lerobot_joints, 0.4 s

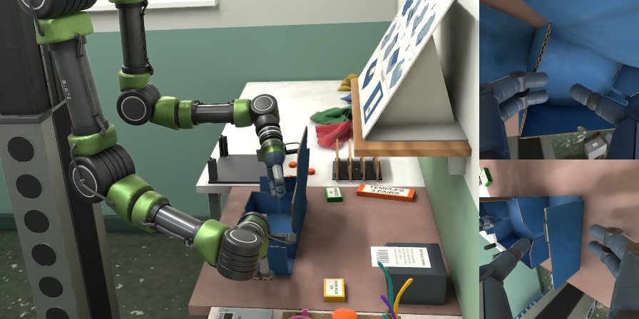R joints 26 0 80 78 -110 73, 432 -182 67, 8 67 -74, 1 -74 -67, 74, tips 0 -46 145, 12 45 147, -12 45 147. L joints -1 -10 101 59 -77 94, 440 79 66, 15 -32 -93, 19 -92 35, 24, tips 0 21 130, 12 -20 131, -12 -20 131. Torso joints 714. Base. Camera 599 -1331 776, -17 91 -39, 99 15 -7
{"right_j1.pos": 26.0, "right_j2.pos": 0.2, "right_j3.pos": 80.0, "right_j4.pos": 77.7, "right_j5.pos": -110.4, "right_j6.pos": 72.5, "right_grip.pos": 59, "right_thumb_x.pos": 0.0, "right_thumb_y.pos": -46.1, "right_thumb_z.pos": 145.3, "right_index_x.pos": 11.5, "right_index_y.pos": 45.3, "right_index_z.pos": 146.7, "right_middle_x.pos": -11.5, "right_middle_y.pos": 44.9, "right_middle_z.pos": 146.7, "left_j1.pos": -0.7, "left_j2.pos": -10.3, "left_j3.pos": 101.5, "left_j4.pos": 59.3, "left_j5.pos": -76.6, "left_j6.pos": 94.2, "left_grip.pos": 19, "left_thumb_x.pos": 0.0, "left_thumb_y.pos": 21.0, "left_thumb_z.pos": 129.6, "left_index_x.pos": 11.5, "left_index_y.pos": -20.2, "left_index_z.pos": 130.6, "left_middle_x.pos": -11.5, "left_middle_y.pos": -19.6, "left_middle_z.pos": 130.8, "t1.pos": 713.8, "forward.pos": 0.0, "left.pos": 0.0, "turn_left.pos": 0.0}

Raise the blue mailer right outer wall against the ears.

{"right_j1.pos": 24.6, "right_j2.pos": 0.7, "right_j3.pos": 76.2, "right_j4.pos": 76.7, "right_j5.pos": -108.3, "right_j6.pos": 69.4, "right_grip.pos": 58, "right_thumb_x.pos": 0.0, "right_thumb_y.pos": -46.0, "right_thumb_z.pos": 145.3, "right_index_x.pos": 11.5, "right_index_y.pos": 45.4, "right_index_z.pos": 146.9, "right_middle_x.pos": -11.5, "right_middle_y.pos": 44.8, "right_middle_z.pos": 146.8, "left_j1.pos": -0.2, "left_j2.pos": -9.7, "left_j3.pos": 99.9, "left_j4.pos": 60.2, "left_j5.pos": -77.2, "left_j6.pos": 94.2, "left_grip.pos": 22, "left_thumb_x.pos": 0.0, "left_thumb_y.pos": 20.9, "left_thumb_z.pos": 129.6, "left_index_x.pos": 11.5, "left_index_y.pos": -23.2, "left_index_z.pos": 133.6, "left_middle_x.pos": -11.5, "left_middle_y.pos": -23.1, "left_middle_z.pos": 132.3, "t1.pos": 713.4, "forward.pos": 0.2, "left.pos": -0.1, "turn_left.pos": 0.0}
